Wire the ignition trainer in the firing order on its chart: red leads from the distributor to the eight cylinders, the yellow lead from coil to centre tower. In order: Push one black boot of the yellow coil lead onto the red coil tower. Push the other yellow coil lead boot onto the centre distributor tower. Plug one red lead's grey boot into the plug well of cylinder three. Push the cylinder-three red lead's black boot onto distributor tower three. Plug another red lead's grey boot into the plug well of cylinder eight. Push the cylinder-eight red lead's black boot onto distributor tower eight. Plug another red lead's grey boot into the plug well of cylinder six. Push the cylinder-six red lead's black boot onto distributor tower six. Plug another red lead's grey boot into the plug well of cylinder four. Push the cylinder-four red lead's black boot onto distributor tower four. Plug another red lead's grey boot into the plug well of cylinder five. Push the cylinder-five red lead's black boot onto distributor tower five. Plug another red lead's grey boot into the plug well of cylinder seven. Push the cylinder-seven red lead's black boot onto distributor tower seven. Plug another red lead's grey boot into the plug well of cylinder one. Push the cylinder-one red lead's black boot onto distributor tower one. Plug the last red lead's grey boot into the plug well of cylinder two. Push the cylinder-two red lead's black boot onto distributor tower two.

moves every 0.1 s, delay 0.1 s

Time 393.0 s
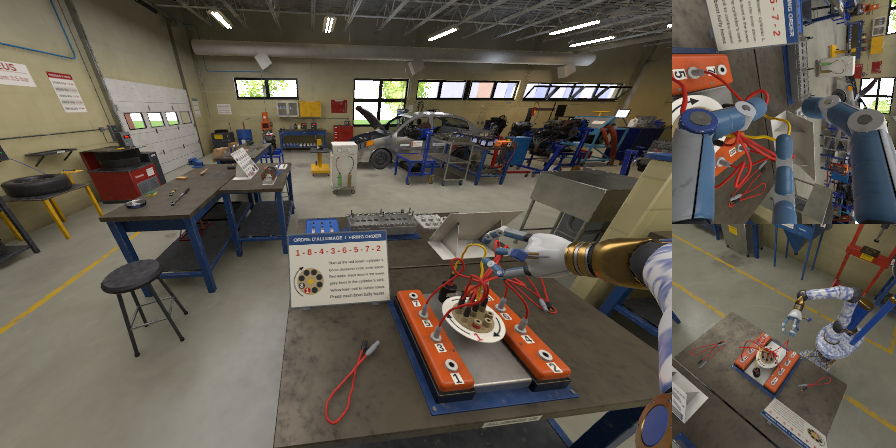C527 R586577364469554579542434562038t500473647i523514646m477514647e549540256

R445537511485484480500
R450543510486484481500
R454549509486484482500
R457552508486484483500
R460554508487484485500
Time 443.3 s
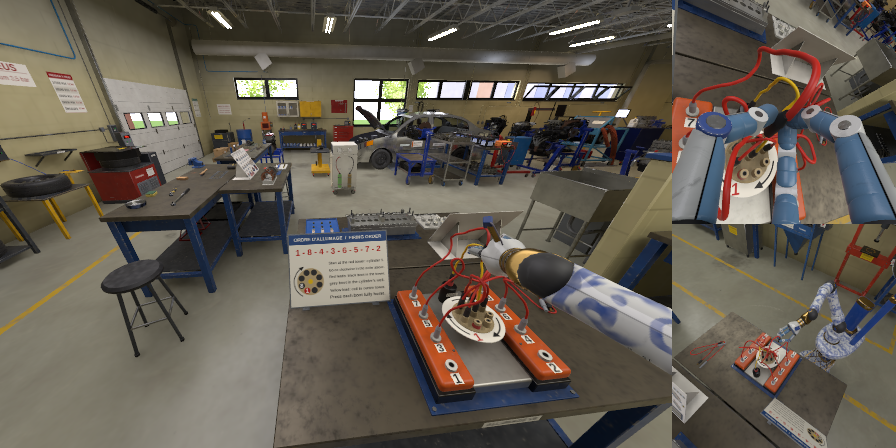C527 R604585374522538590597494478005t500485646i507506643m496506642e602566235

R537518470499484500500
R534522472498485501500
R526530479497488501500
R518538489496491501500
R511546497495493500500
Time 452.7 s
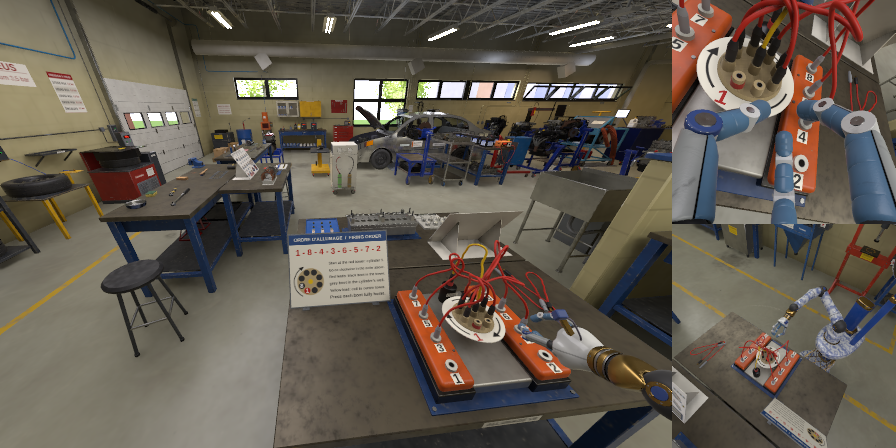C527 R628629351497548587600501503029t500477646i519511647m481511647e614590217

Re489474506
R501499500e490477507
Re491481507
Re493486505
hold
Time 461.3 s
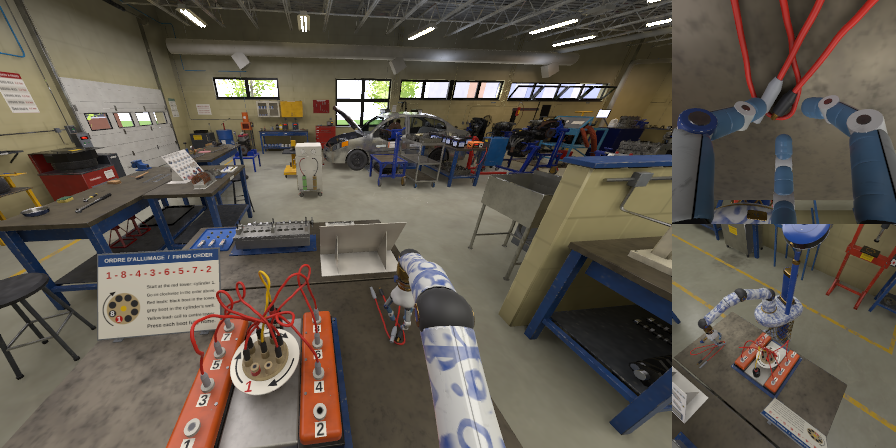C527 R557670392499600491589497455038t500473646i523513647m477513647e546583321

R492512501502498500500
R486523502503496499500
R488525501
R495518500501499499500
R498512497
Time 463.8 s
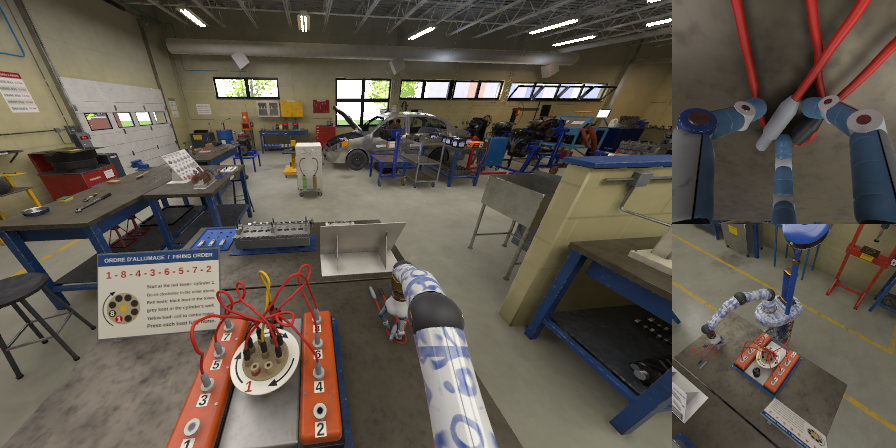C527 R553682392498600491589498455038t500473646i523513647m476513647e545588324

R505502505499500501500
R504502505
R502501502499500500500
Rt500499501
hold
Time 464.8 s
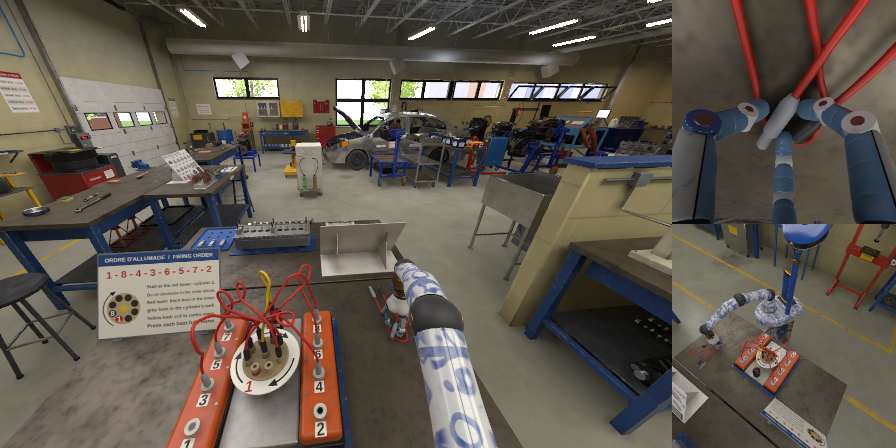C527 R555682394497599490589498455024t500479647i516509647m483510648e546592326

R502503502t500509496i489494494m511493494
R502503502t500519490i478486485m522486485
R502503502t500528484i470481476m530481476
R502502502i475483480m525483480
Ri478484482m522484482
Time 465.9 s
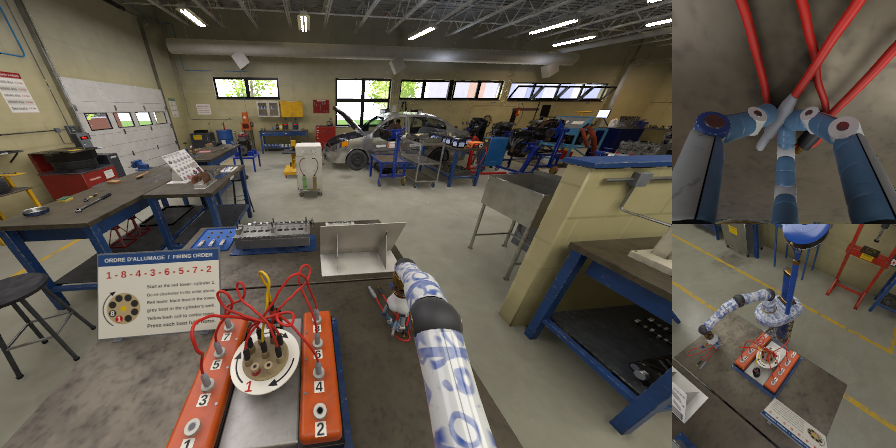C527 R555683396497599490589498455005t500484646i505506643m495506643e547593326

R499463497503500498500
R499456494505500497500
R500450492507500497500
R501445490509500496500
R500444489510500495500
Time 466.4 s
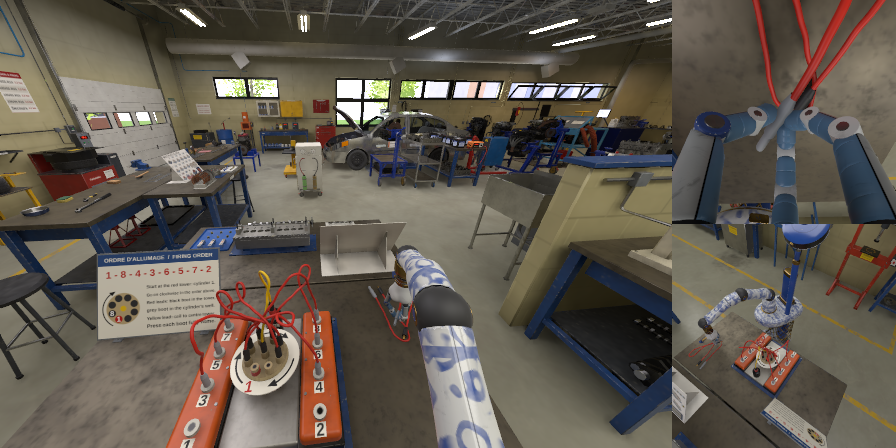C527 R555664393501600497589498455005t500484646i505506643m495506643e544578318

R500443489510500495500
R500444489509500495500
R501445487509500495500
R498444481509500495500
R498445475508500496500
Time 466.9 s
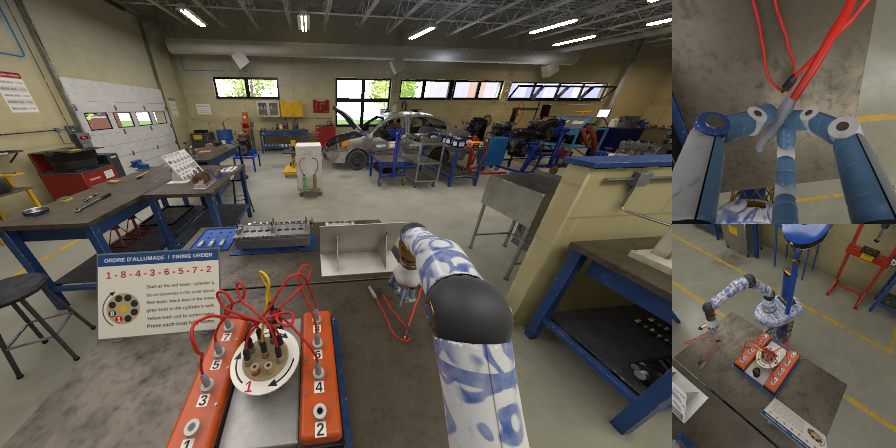C527 R556632387510598517589499455005t500484646i505506643m495506643e539554295

R498445472507500496500
R498446471507500496500
R498446471507500496500
R498446470507500496500
R497450468506501497500
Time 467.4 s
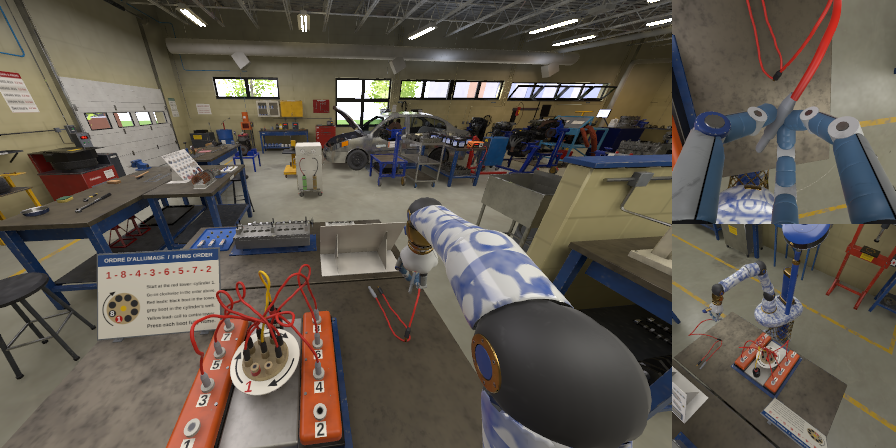C527 R555603373517593532589499455005t500484646i505506643m495506643e540542270

R495454465505501497500
R494464457
R492474449
R491481443498500501500
R489483441497500501500
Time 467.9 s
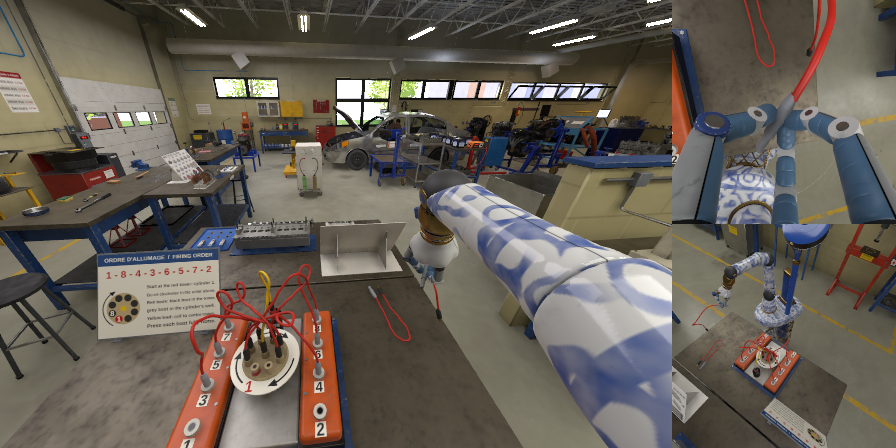C527 R553585353520590538589500454005t500484646i505506643m495506643e544539250

R490484442496500501500
R491485446496500501500
R494491465
hold
R499500500
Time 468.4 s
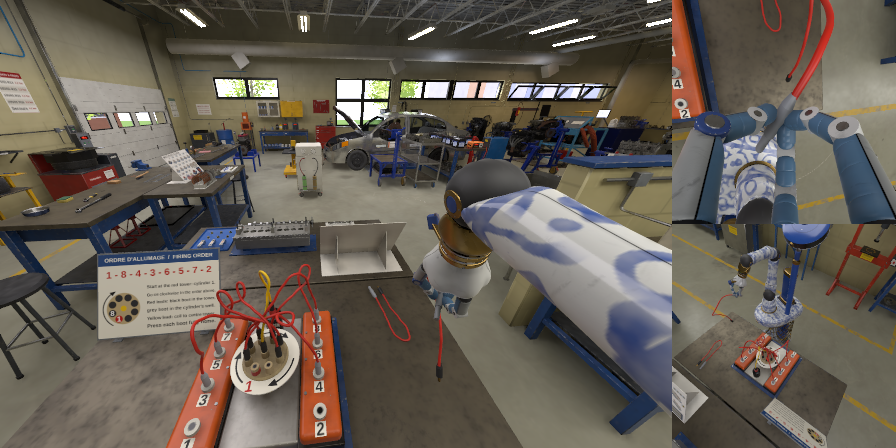C527 R548578326518592535589500454005t500484646i505506643m495506643e549542228

hold
hold
hold
hold
hold
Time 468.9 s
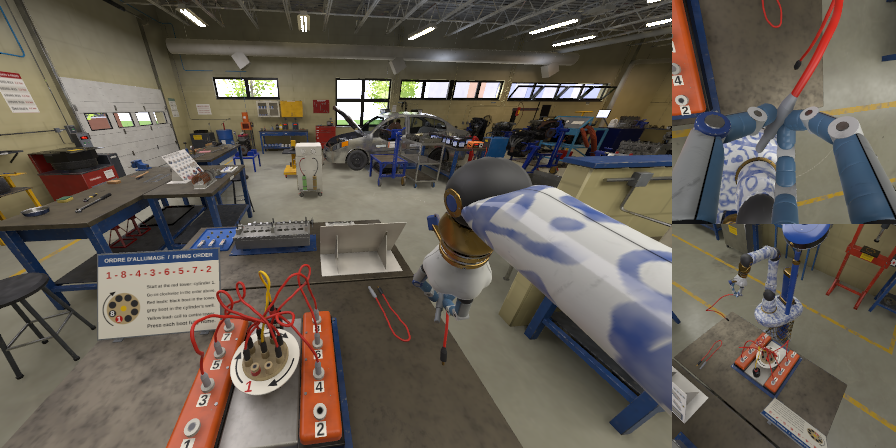C527 R548578326518592534589499454005t500484646i505506643m495506643e549542228

hold
hold
hold
hold
hold
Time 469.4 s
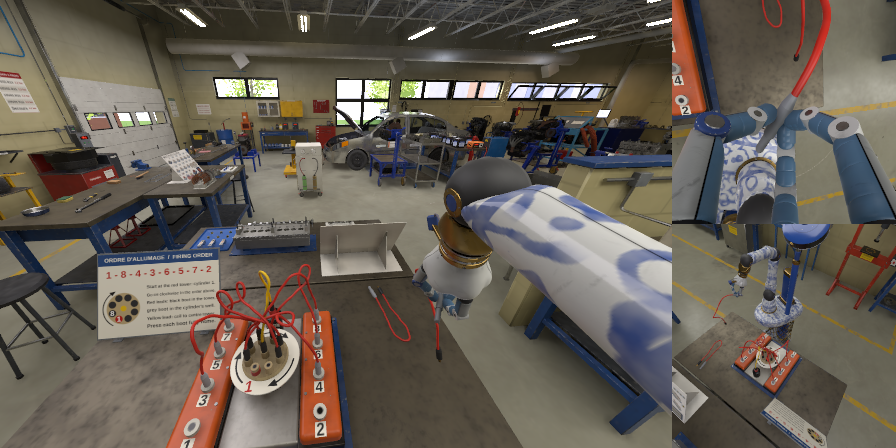C527 R548578326518592534589499454005t500484646i505506643m495506643e549542228

hold
hold
hold
hold
hold
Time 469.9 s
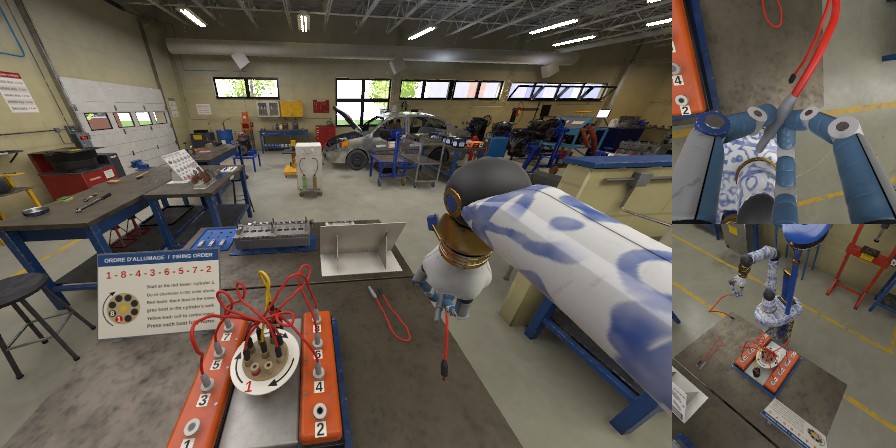C527 R548578326518592534589499454005t500484646i505506643m495506643e549542228

hold
hold
hold
hold
hold
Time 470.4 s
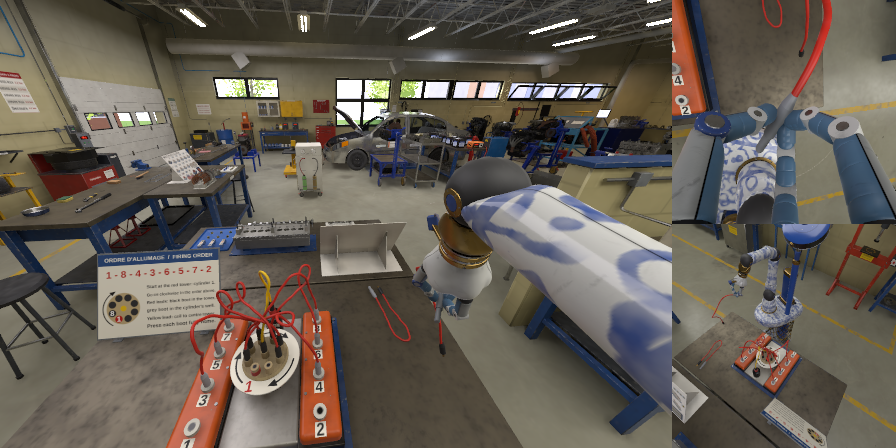C527 R548578326518592534589499454005t500484646i505506643m495506643e549542228

hold
hold
hold
hold
hold
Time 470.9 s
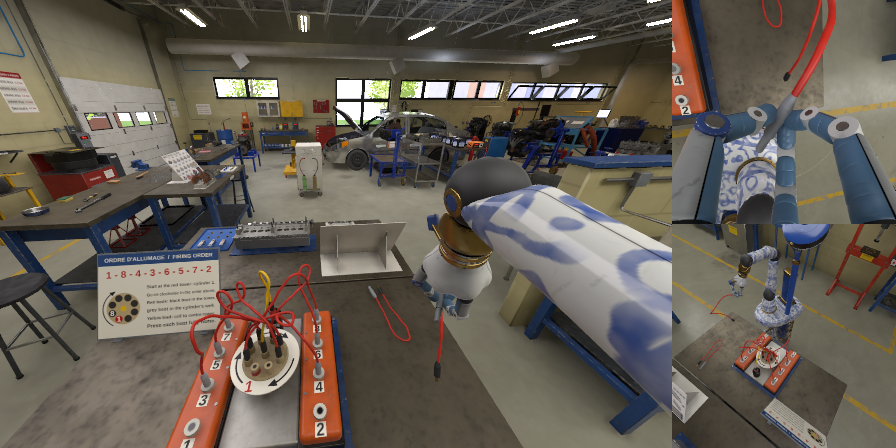C527 R548578326518592534589499454005t500484646i505506643m495506643e549542228

hold
hold
hold
hold
hold
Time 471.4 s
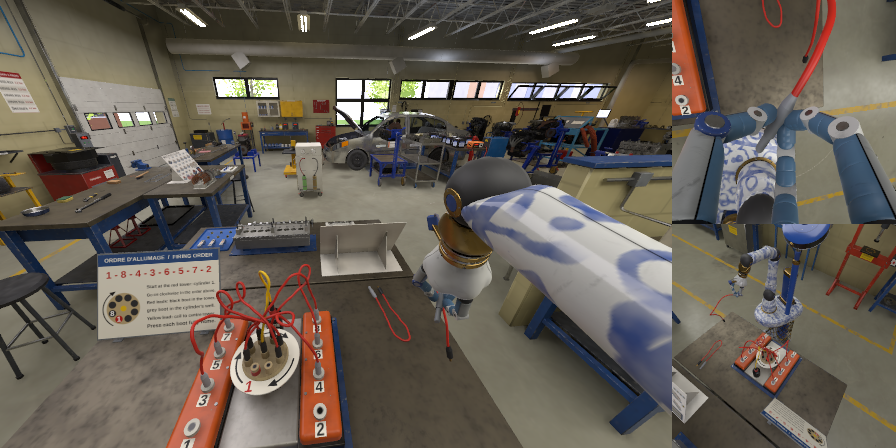C527 R548578326518592534589499454005t500484646i505506643m495506643e549542228

hold
hold
hold
hold
hold
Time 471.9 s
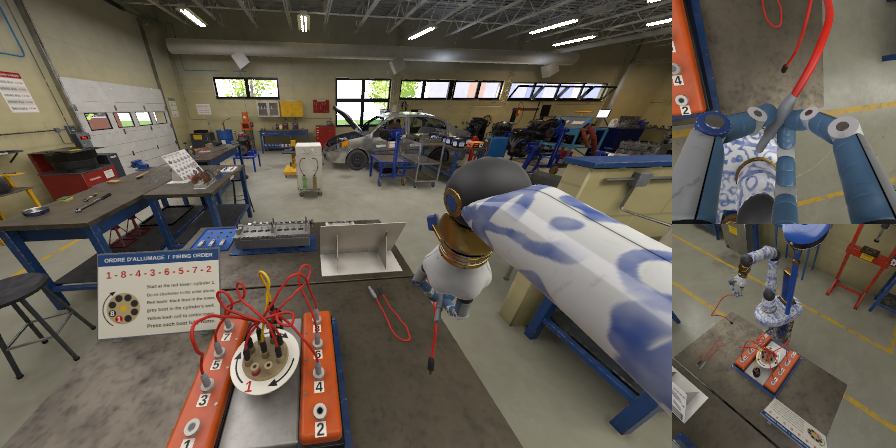C527 R548578326518592534589499454005t500484646i505506643m495506643e549542228

hold
hold
hold
hold
hold
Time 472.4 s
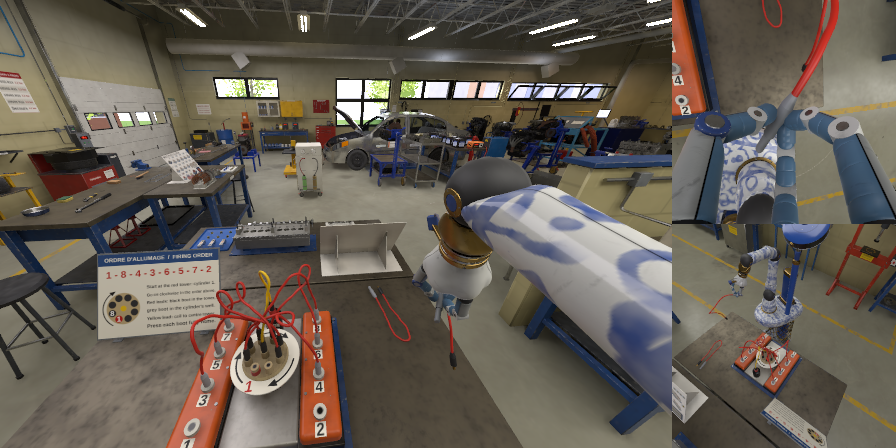C527 R548578326518592534589499454005t500484646i505506643m495506643e549542228

hold
hold
hold
hold
hold
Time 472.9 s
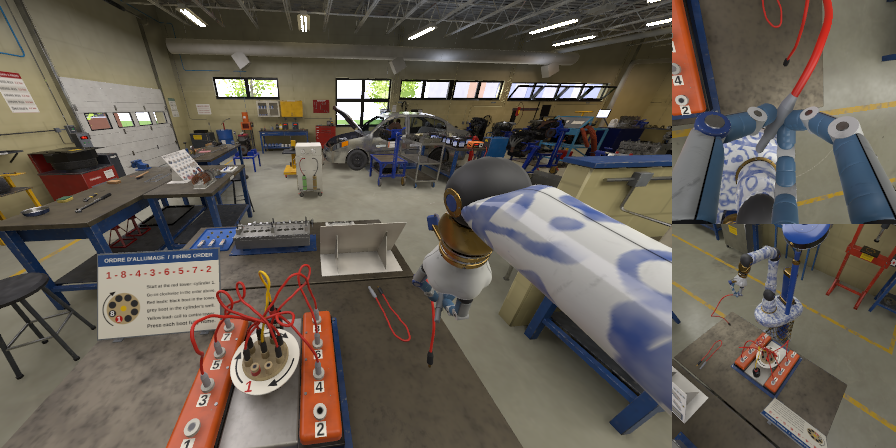C527 R548578326518592534589499454005t500484646i505506643m495506643e549542228

hold
hold
hold
hold
hold
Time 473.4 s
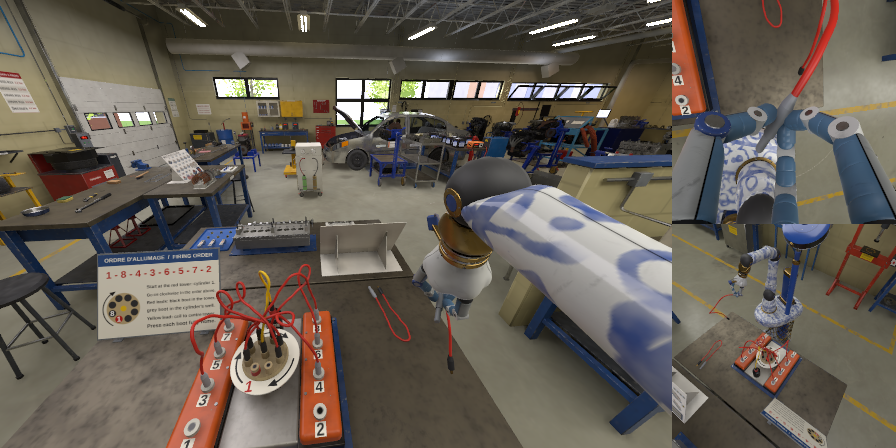C527 R548578326518592534589499454005t500484646i505506643m495506643e549542228

hold
hold
hold
hold
hold
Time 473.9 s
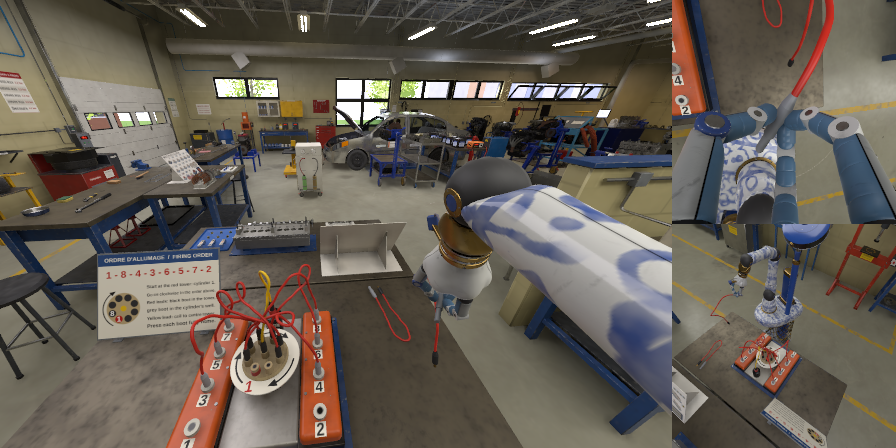C527 R548578326518592534589499454005t500484646i505506643m495506643e549542228

hold
hold
hold
hold
hold
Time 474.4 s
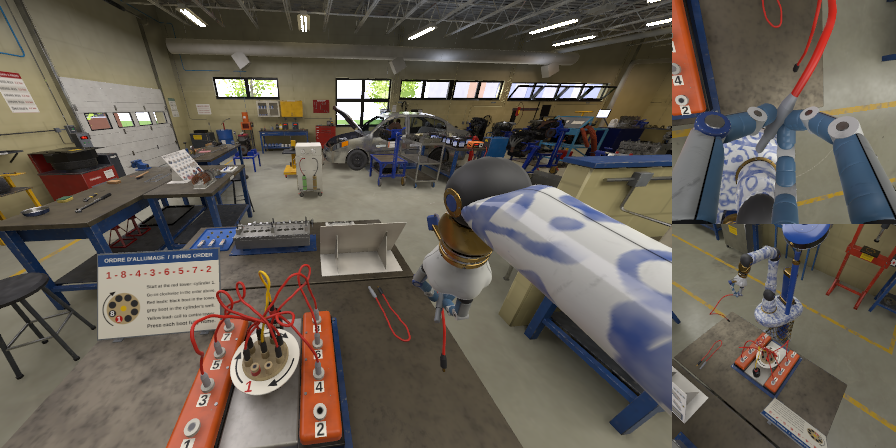C527 R548578326518592534589499454005t500484646i505506643m495506643e549542228

hold
hold
hold
hold
hold
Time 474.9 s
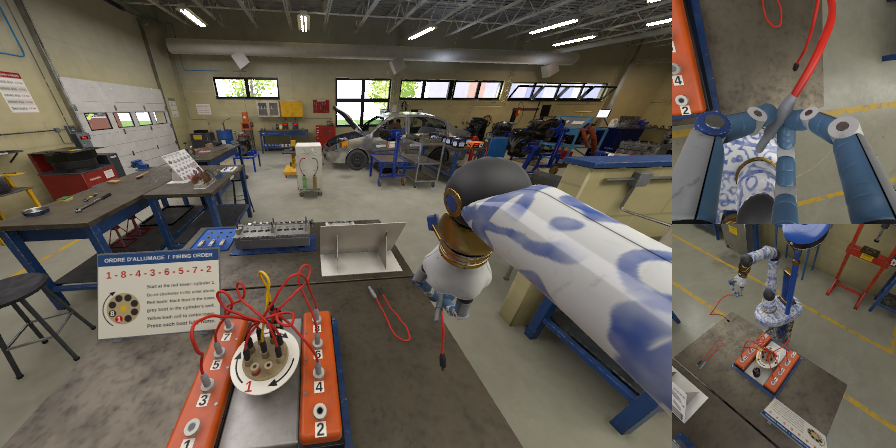C527 R548578326518592534589499454005t500484646i505506643m495506643e549542228

hold
hold
hold
hold
hold
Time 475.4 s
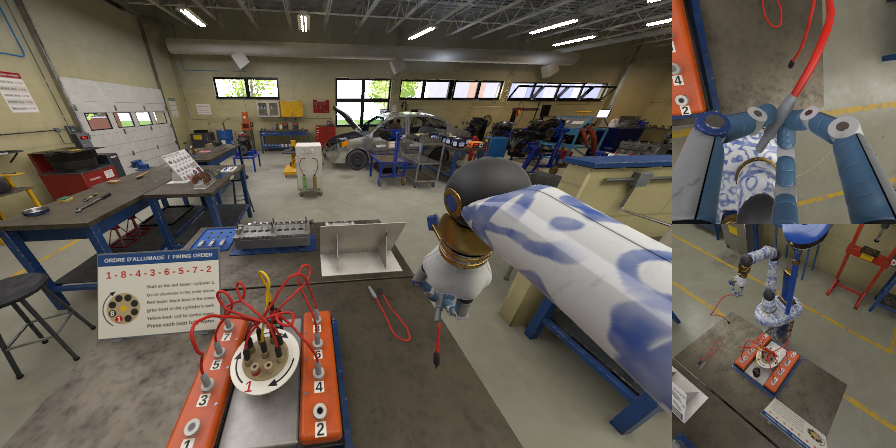C527 R548578326518592534589499454005t500484646i505506643m495506643e549542228

hold
hold
hold
B499501500
B497503500
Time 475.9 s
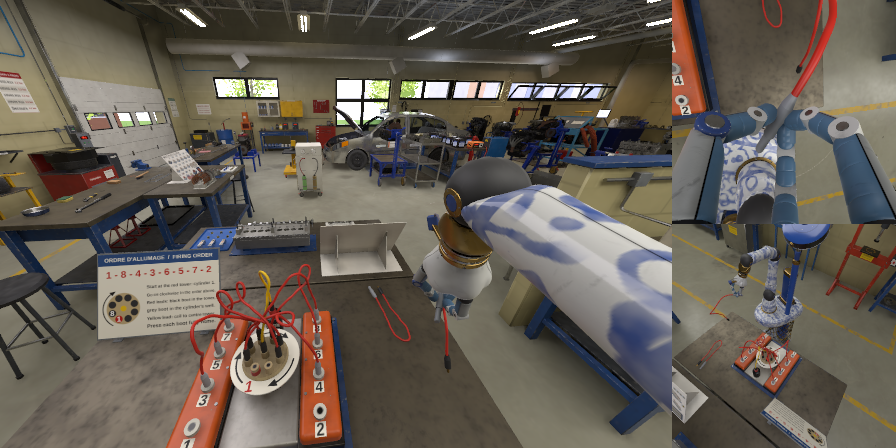C527 R548578326518592534589499454005t500484646i505506643m495506643e549542228

B495506500
B494508500
B492510500
B490512500
B489514500
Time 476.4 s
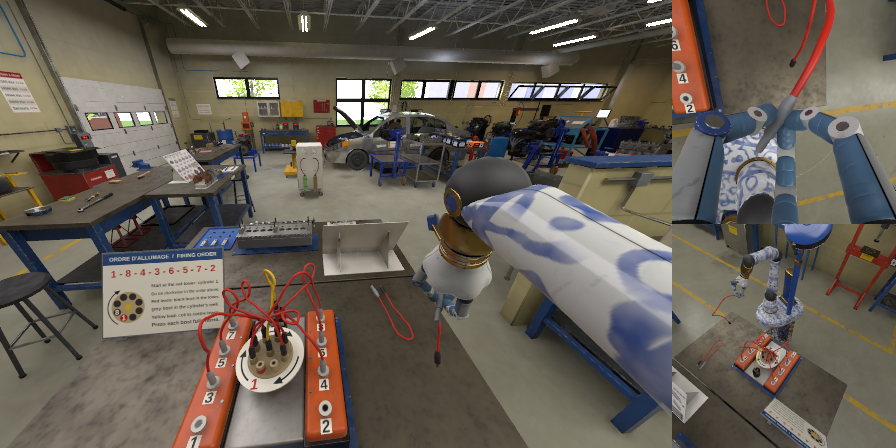C527 R548578326518592534589499454005t500484646i505506643m495506643e548542228

B487517500
B485519500
B483521499
B482522499
B481524500
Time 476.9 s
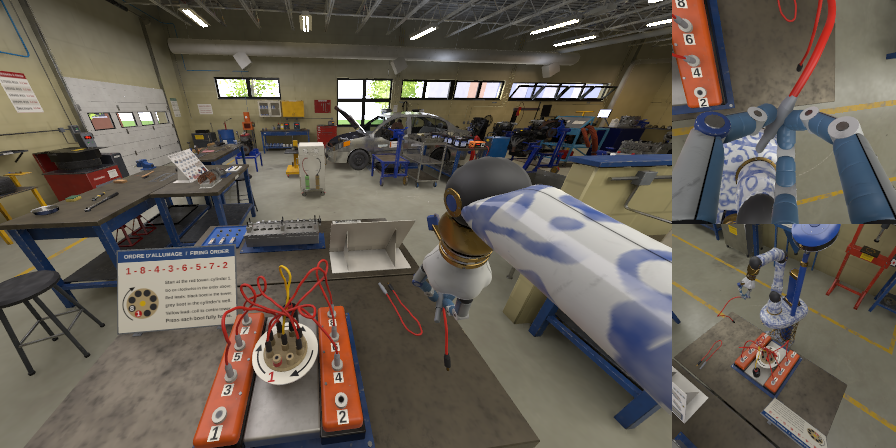C527 R548578326518592534589499454005t500484646i505506643m495506643e548542227

B480526500
B478528500
B476529500
B475531500
B474532499
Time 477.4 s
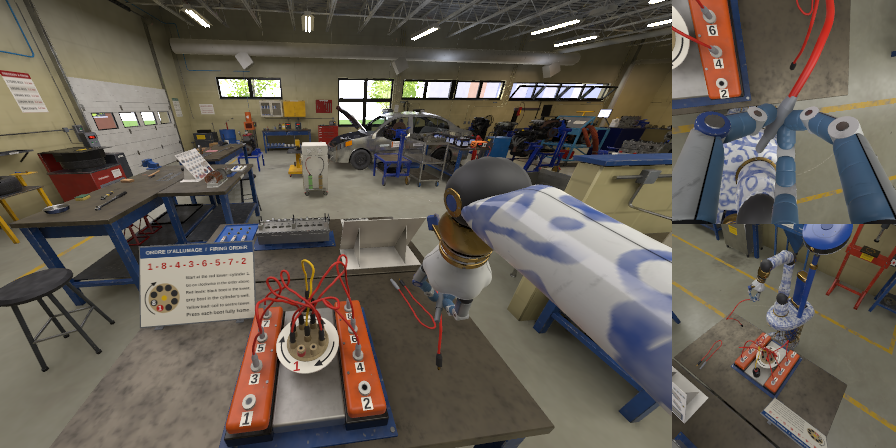C527 R548578326518592534589499454005t500484646i505506643m495506643e549542228

B473534499
B473534500
B472535500
B471536500
B469538499
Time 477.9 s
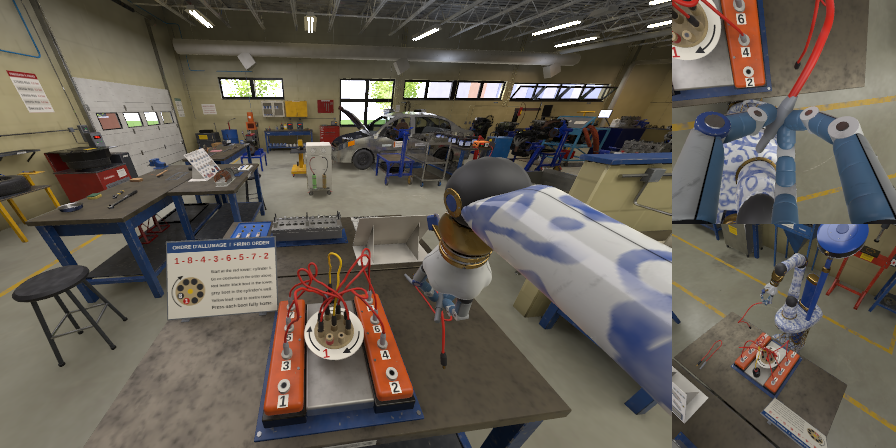C527 R548578326518592534589499454005t500484646i505506643m495506643e547542227

B469538500
B470538500
B469539500
B469539499
B468539499
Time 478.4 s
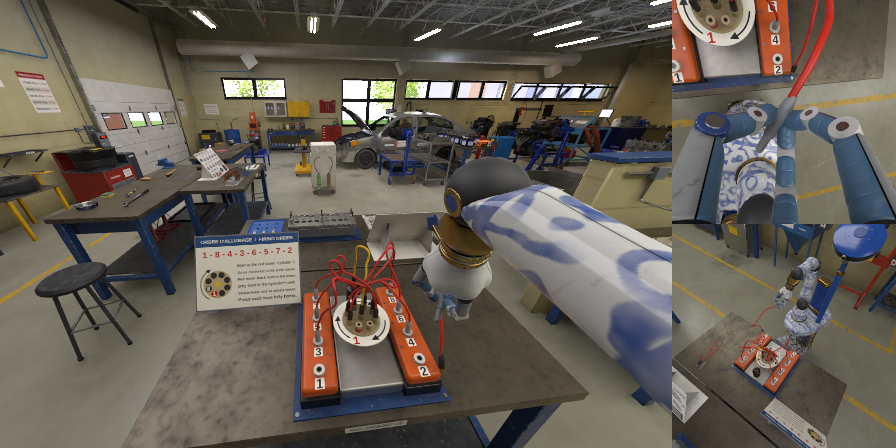C527 R548578326518592534589499454005t500484646i505506643m495506643e547542227

B469539500
B469540500
B469539500
B469538499
B470537499
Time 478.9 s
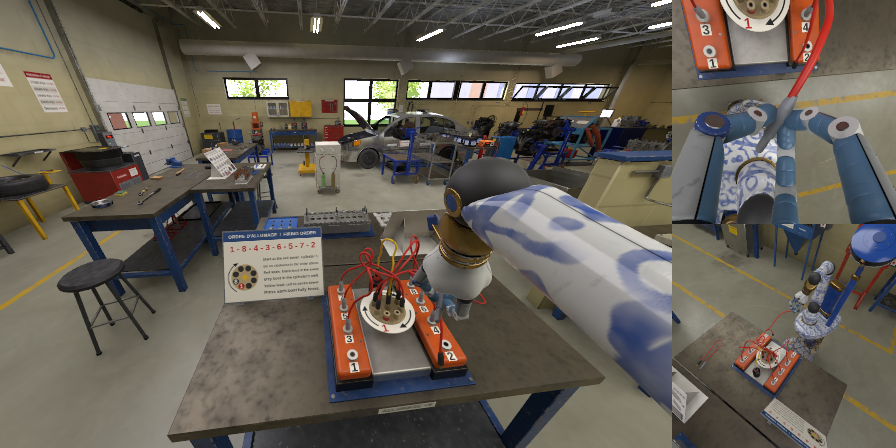C527 R548578326518592534589499454005t500484646i505506643m495506643e547542227

B470537500
B471536500
B472535500
B473535500
B473534499
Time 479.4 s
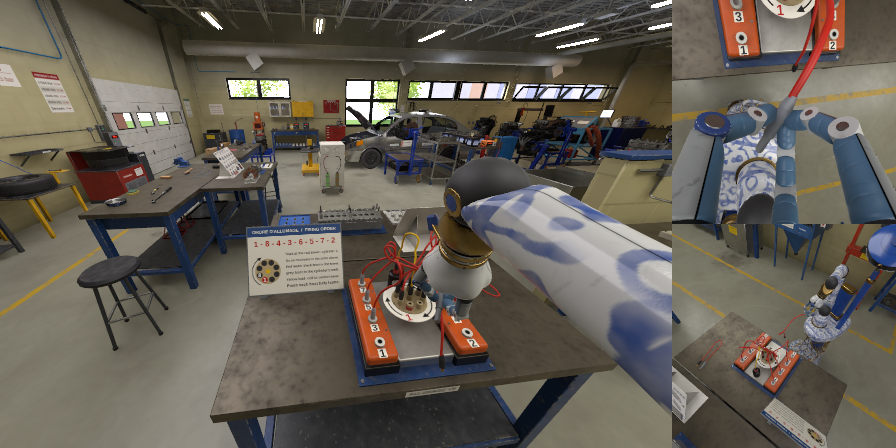C527 R548578326518592534589499454005t500484646i505506643m495506643e547542227

B474532499
B475531500
B477529500
B478528500
B479526500
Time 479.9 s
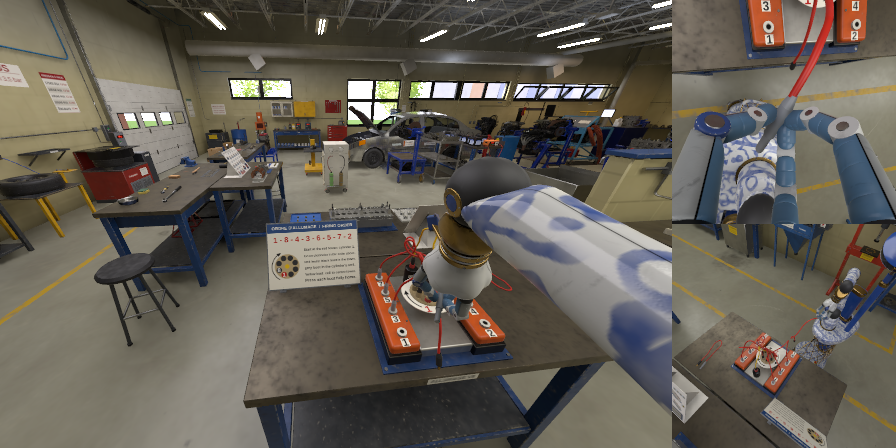C527 R548578326518592534589499454005t500484646i505506643m495506643e548542227

B480524500
B482522500
B484521499
B485519499
B487516500
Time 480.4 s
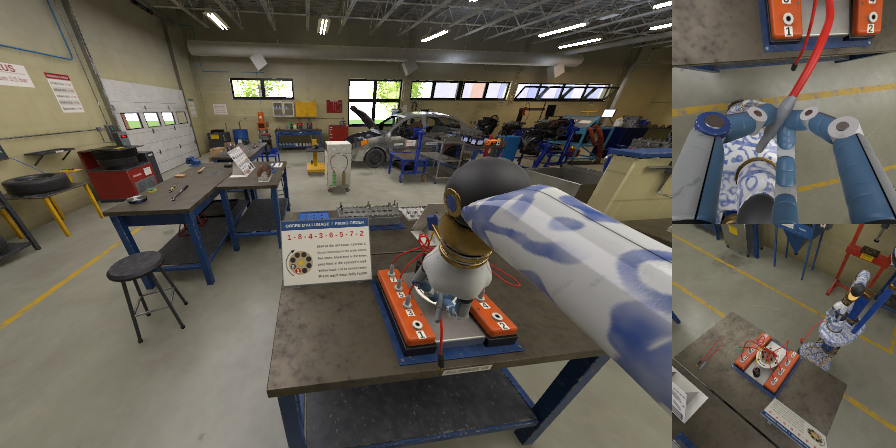C527 R548578326518592534589499454005t500484646i505506643m495506643e548542228

B488514500
B490512500
B492510500
B494508500
B495506500
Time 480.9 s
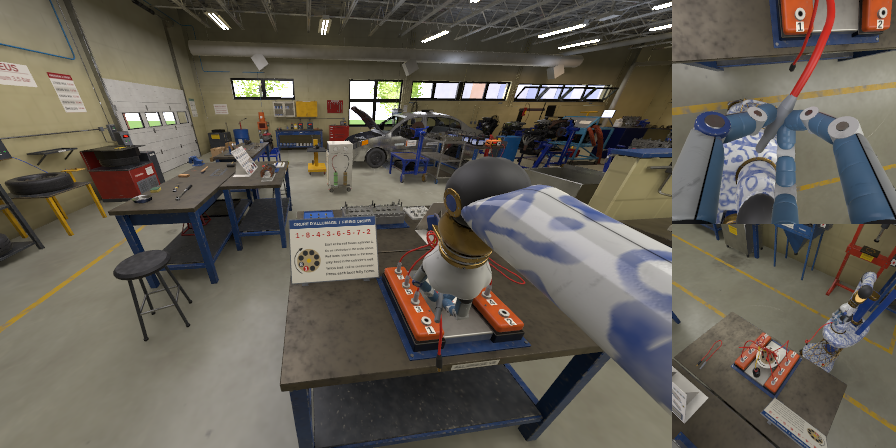C527 R548578326518592534589499454005t500484646i505506643m495506643e549542228

B497504500
hold
hold
hold
hold
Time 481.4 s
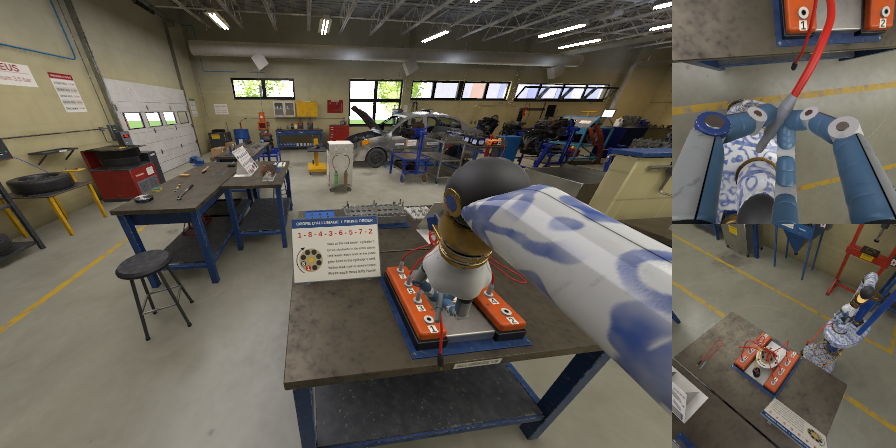C527 R548578326518592534589499454005t500484646i505506643m495506643e549542228

hold
hold
hold
hold
hold
Re489500498
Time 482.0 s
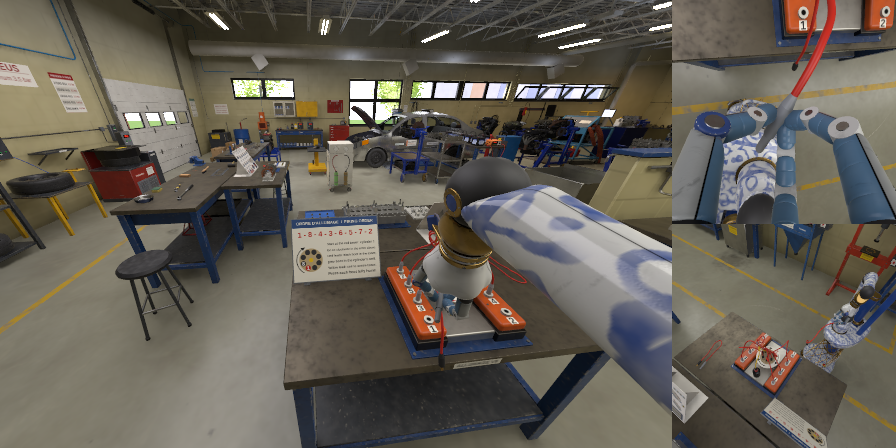C527 R548578326518592534589499454005t500484646i505506643m495506643e549542228

Re481500497
Re479500498
Re481500498
Re481500499
Re480501499
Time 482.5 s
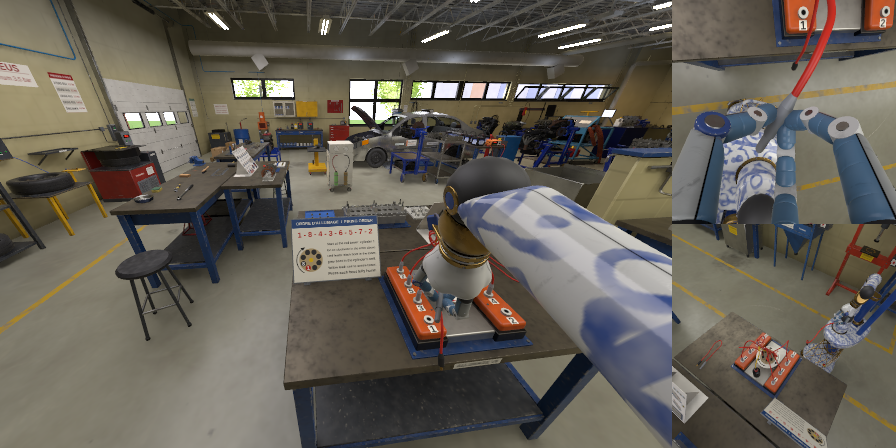C527 R548578326519592534589499454005t500484646i505506643m495506643e539542227

Re480502500
R501499500e479502501
R498499511504498503500e486500504
R491500532510494509500e499498510
R487501547516491512500
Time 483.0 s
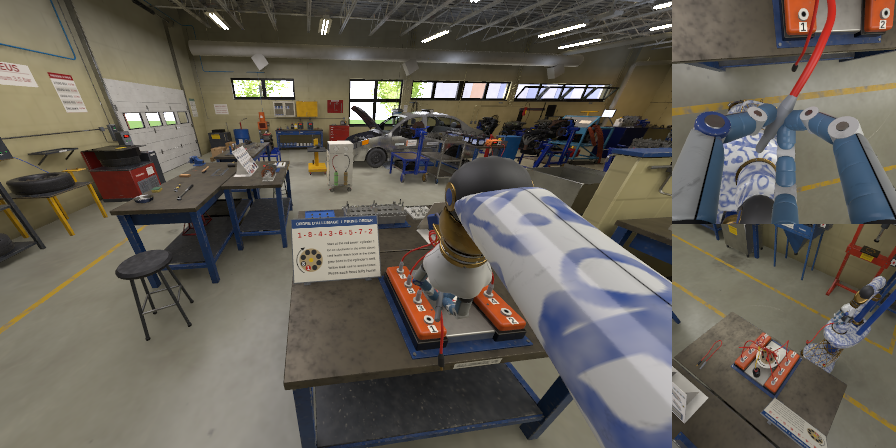C527 R547578330515592537590503456005t500484646i505506643m495506643e532542230

R487501552519491514500
R485502552522492514500
R485503552524493513500
R484504552525495511500
R484506552526498509500
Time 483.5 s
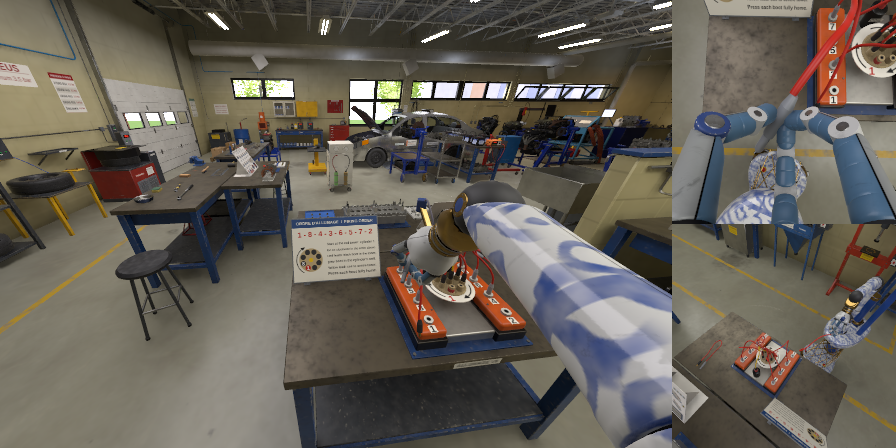C527 R538578357488573567590536476005t500484646i505506643m495505643e537540236

R484508549526502506500
R484510545526505503500
R483513542525509499500
R483518539522515495500
R481521534519518491500
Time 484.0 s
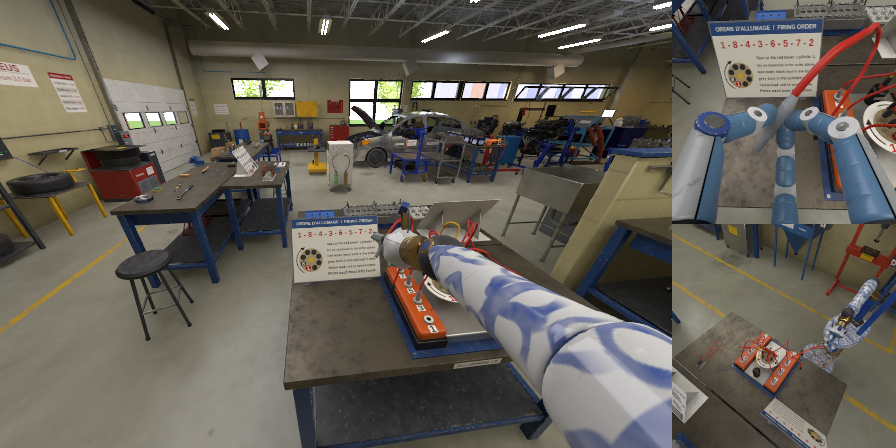C527 R530583383491538592587548489005t500484646i505506643m494505643e541539249

R482523526515521487500
R485526518511524485500
R488529511506525484500
R490531506502525483500
R491530503498526483500
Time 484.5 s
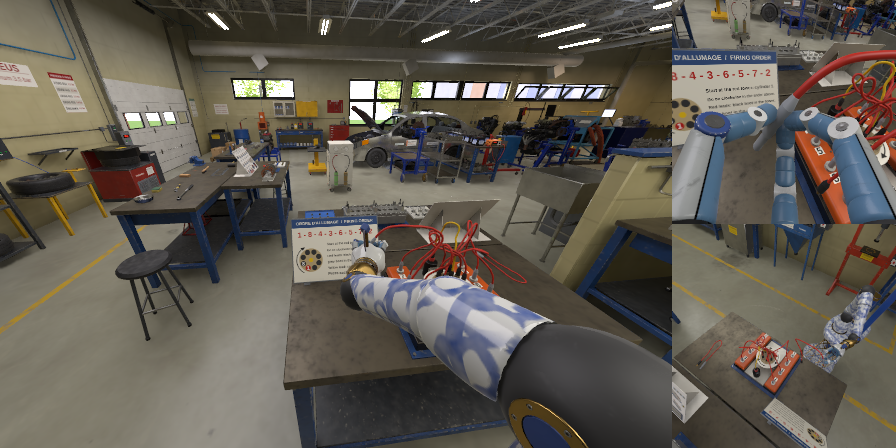C527 R525593394530518594588534465005t500484646i505506643m494505643e537543271

R493528501496526484500
R494524500494525484500
R496518499494523486500
R497510499497514492500
hold
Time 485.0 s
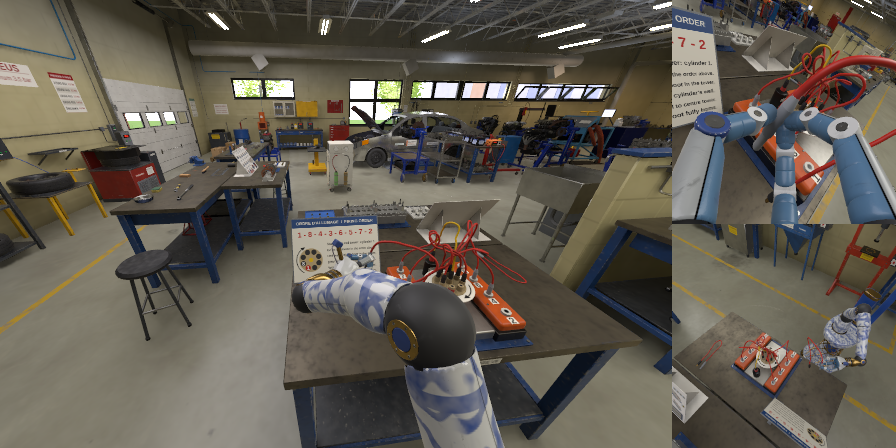C527 R524607394573510568567506426005t500484646i505506643m494505643e522560298

R500499498500501499500
hold
hold
hold
hold
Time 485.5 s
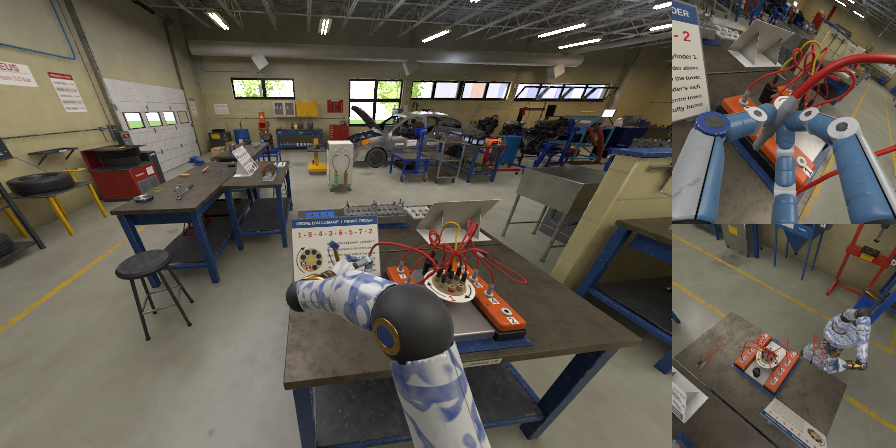C527 R523607394574509566566505425005t500484646i505506643m494505643e522560299

hold
hold
hold
hold
hold
